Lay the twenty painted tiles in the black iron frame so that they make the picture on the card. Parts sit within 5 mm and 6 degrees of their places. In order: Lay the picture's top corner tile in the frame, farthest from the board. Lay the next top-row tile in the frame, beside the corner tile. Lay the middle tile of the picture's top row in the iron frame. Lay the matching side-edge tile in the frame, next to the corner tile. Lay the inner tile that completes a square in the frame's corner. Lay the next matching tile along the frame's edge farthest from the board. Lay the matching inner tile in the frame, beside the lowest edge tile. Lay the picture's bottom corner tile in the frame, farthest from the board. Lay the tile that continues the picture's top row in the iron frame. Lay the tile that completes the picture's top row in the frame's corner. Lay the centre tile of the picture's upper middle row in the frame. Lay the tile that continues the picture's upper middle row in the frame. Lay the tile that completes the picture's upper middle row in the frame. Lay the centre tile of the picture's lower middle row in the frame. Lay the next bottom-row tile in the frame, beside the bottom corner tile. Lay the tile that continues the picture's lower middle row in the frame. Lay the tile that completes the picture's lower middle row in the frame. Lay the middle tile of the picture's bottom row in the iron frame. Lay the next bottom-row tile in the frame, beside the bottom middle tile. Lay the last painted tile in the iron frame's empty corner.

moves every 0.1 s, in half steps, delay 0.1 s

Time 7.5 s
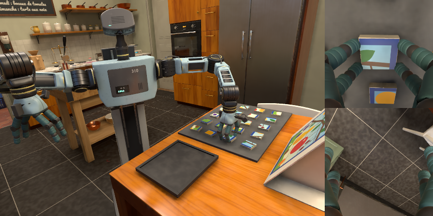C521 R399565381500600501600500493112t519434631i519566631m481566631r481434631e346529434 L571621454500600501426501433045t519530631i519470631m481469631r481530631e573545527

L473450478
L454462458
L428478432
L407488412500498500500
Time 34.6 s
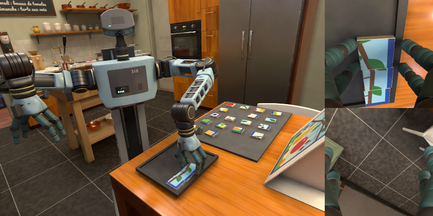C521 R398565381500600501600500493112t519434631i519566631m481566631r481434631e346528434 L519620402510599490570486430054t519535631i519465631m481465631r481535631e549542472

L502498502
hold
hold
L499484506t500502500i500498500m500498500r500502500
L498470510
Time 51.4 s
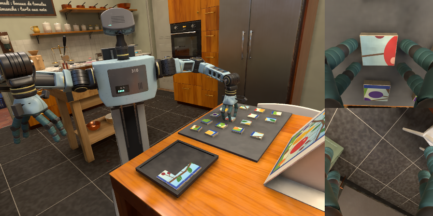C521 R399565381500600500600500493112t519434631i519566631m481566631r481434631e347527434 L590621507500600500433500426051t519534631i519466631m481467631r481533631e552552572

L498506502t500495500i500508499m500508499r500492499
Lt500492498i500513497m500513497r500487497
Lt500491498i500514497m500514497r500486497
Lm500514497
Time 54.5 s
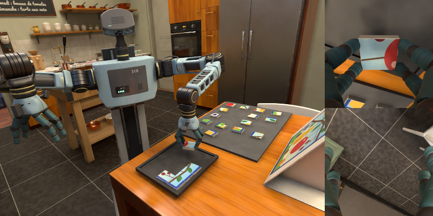C521 R399565381500600500600500493112t519434631i519566631m481566631r481434631e346528435 L518612427500600502407500538045t519530631i519469631m481470631r481530631e563539489

L399508395496554501500
L415512411496552501500
L439514438498544502500
L460510457496534501500
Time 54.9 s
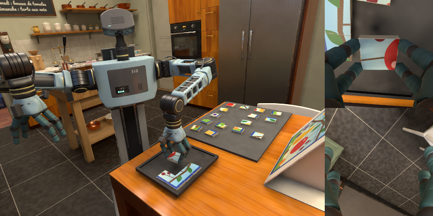C521 R398565381500600500600500493112t519434631i519566631m481566631r481434631e346528435 L503614410500600501422499562045t519530631i519469631m481470631r481530631e548541471

L479506476
hold
hold
L500500500
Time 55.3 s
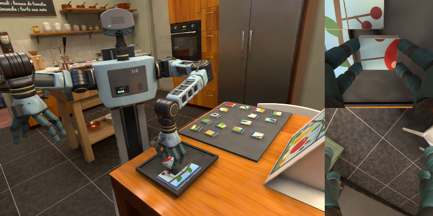C521 R398565381500600500600500493112t519434631i519566631m481566631r481434631e346528435 L499615406500600500430500571045t519530631i519469631m481470631r481530631e542543467

hold
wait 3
L503498505
hold
hold
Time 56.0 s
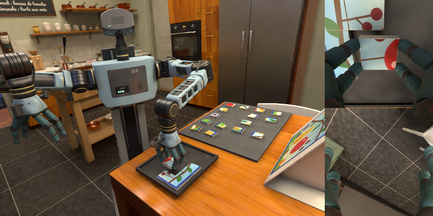C521 R398565381500600501600500493112t519434631i519566631m481566631r481434631e346528435 L499615406500600500430500571045t519530631i519469631m481470631r481530631e542543467

hold
hold
L504514503502500500500
L504528503
L502536502
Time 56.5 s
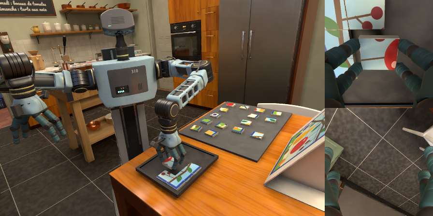C521 R398565381500600501600500493112t519434631i519566631m481566631r481434631e346528435 L499616406500600500430500571045t519530631i519469631m481470631r481530631e543543467

L500534502500502500500
L498524500
L498516502t500494499i500509498m500510498r500490498
L500506502498500498500t500498500i500503500m500503500r500497500
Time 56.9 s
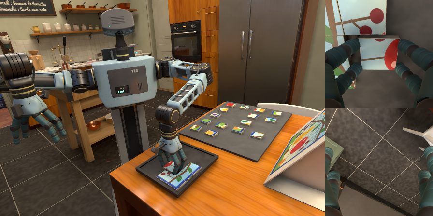C521 R398565381500600501600500493112t519434631i519566631m481566631r481434631e346528435 L499621406500600501430499571045t519530631i519469631m481469631r481530631e542546466

L500498502495500495500t500501500i500499500m500499500r500501500
L499492504486500488500t500503500i500497500m500497500r500503500
L499488504479500482500t500504500i500496500m500496500r500504500
L507488495480500483500
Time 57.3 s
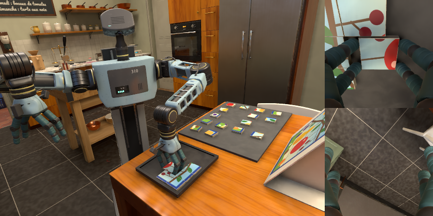C521 R398565381500600501600500493112t519434631i519566631m481566631r481434631e346528435 L499621405504600497430505571049t519533631i519467631m481467631r481533631e541546466

L517492482
L520496477
L520498479
L514498486
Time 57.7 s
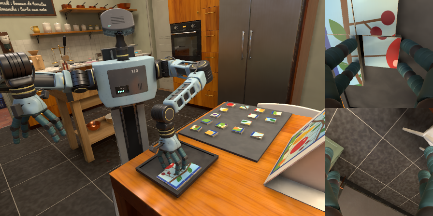C521 R398565381500600500600500493112t519434631i519566631m481566631r481434631e346528435 L501620403510599490431514571054t519535631i519465631m481465631r481535631e541544466

hold
hold
hold
L502500502
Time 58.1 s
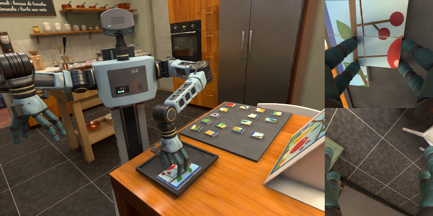C521 R398565381500600501600500493112t519434631i519566631m481566631r481434631e346528435 L502620401510599490431514571055t519536631i519465631m481465631r481536631e541544466

hold
L502498502t500502500i500498500m500498500r500501500
L499484506r500502500
L498470510t500502500i500498500m500498500e505478505
L500458512
L508456515500496500500
L526466530500490502500
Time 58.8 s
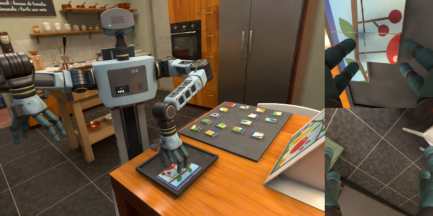C521 R398565381500600501600500493112t519434631i519566631m481566631r481434631e346528435 L502617402510599490431514571058t519538631i519463631m481463631r481538631e542541467

L551478547499482504500
L582490572499472504500
L605496590499466506500
L619498604499460506500
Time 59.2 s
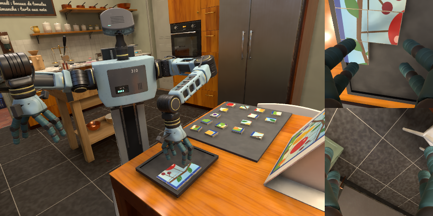C521 R398565381500600501600500493112t519434631i519566631m481566631r481434631e346528435 L508612408510599490425514565059t519538631i519463631m481463631r481538631e549538472

L624498609501458506500
L626498611501456506500
L626500611501454506500e569502639
L626500611501454506500
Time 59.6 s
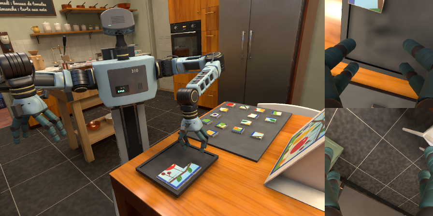C521 R399565381500600501600500493112t519434631i519566631m481566631r481434631e346528435 L527612424508599491412512547059t519538631i519463631m481463631r481538631e564538491

L626500611501454506500
L628500614503456507500
L628502614503456505500
L628502612503456505500
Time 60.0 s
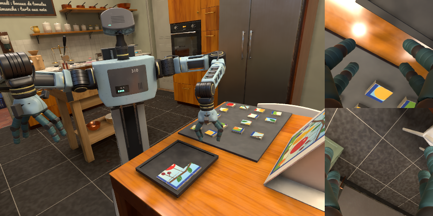C521 R399565381500600501600500493112t519434631i519566631m481566631r481434631e346527435 L547612441506599492403508524059t519538631i519463631m481463631r481538631e572540515

L626500611503456505500
L628500612501454504500
L628500612501454504500
L628500614504454503500
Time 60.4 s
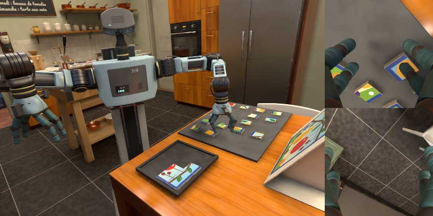C521 R399565381500600501600500493112t519434631i519566631m481566631r481434631e346527435 L567612458505600494400505500059t519538631i519463631m481463631r481538631e571544537

L628500614504456503500e468524584
L628500614504456503500e471524568
L626500613504456503500e473522556
L626500613504454503500e477516545
